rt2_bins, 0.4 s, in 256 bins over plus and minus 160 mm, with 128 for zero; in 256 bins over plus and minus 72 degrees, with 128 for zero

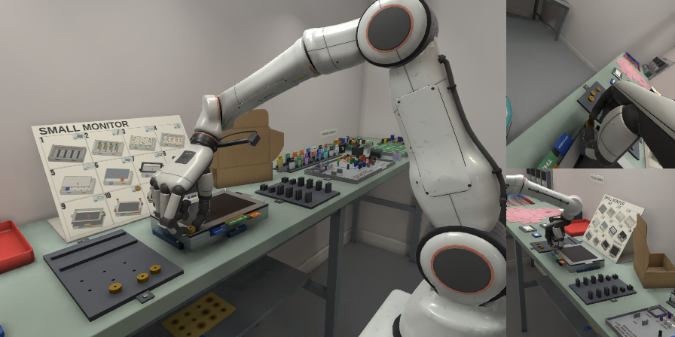R 526 192 41, -1 6 -100, -21 98 6, 6, tips 24 45 154, 25 85 157, 9 62 106, -14 58 94, -30 56 85. Base. Camera 11 531 339, 66 -71 -25, -73 -68 -2

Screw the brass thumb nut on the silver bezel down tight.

0 128 127 128 128 128 102 254 129 130 127 129 125 127 128 128 122 128 128 123 128 129 124 128 128 128
